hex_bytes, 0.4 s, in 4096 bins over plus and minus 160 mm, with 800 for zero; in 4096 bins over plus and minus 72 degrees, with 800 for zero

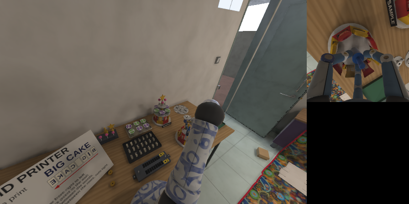R 293 653 577, -22 96 19, 43 -8 90, 30, tips 0 -23 146, 20 13 146, -19 12 145. Base. Camera 770, 0 55 84, 100 0 0

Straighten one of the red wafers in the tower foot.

800800800800800800B148007AB81183B8208117BB821811800800800
